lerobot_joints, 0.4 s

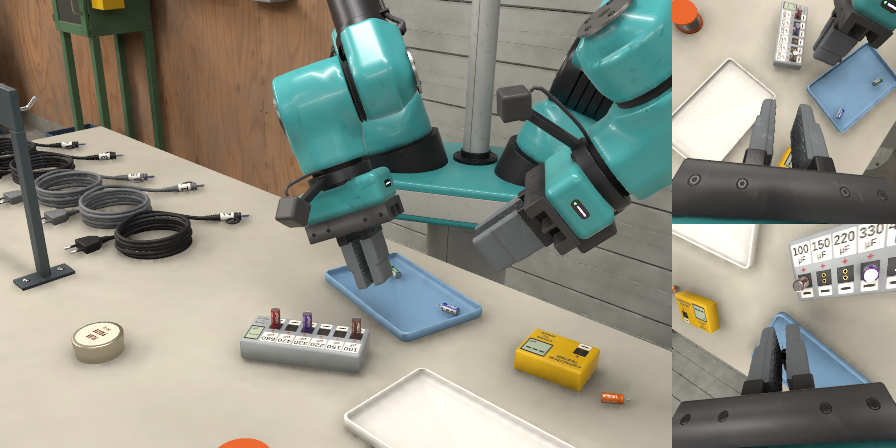R joints -20 52 82 0 36 17, 720 18 80, 16 40 -90, 6 -92 -39, 8. L joints -2 50 61 30 66 -95, 769 152 156, 8 -74 -67, -99 -10 0, 18. Camera 1389 225 435, -86 -32 -39, -35 94 -1
{"right_j1.pos": -20.5, "right_j2.pos": 51.6, "right_j3.pos": 81.9, "right_j4.pos": 0.4, "right_j5.pos": 36.5, "right_j6.pos": 17.2, "right_grip.pos": 9, "left_j1.pos": -2.1, "left_j2.pos": 49.9, "left_j3.pos": 60.9, "left_j4.pos": 30.2, "left_j5.pos": 66.3, "left_j6.pos": -94.7, "left_grip.pos": 20}

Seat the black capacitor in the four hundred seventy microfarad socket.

{"right_j1.pos": -10.9, "right_j2.pos": 56.8, "right_j3.pos": 64.4, "right_j4.pos": 24.8, "right_j5.pos": 58.5, "right_j6.pos": 35.7, "right_grip.pos": 0, "left_j1.pos": -4.9, "left_j2.pos": 50.8, "left_j3.pos": 61.8, "left_j4.pos": 30.6, "left_j5.pos": 63.5, "left_j6.pos": -93.3, "left_grip.pos": 20}
